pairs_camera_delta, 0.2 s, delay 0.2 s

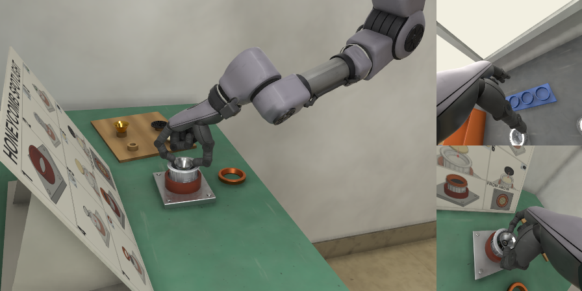R -66 36 795, -12 92 38, -94 -23 26, 20, tips 15 22 108, 23 69 109, 5 45 64, -12 43 57, -28 40 52. L 151 229 -35, -6 90 43, 83 -19 52, 96, tips 15 12 123, 26 -105 124, 5 -106 125, -16 -106 122, -40 -102 103. Base. Camera 437, 6 -90 -43

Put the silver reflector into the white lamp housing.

R: position x=+0 y=+0 z=+0 grip=+1 thumb thumb_x=+0 thumb_y=-1 thumb_z=+0 index index_x=+0 index_y=+1 index_z=+0 middle middle_x=+0 middle_y=-1 middle_z=+1 ring ring_x=+0 ring_y=-1 ring_z=+1 little little_x=+0 little_y=-1 little_z=+1 | L: position x=+0 y=+0 z=+0 | base forward=+0 left=+0 turn_left=+0.0
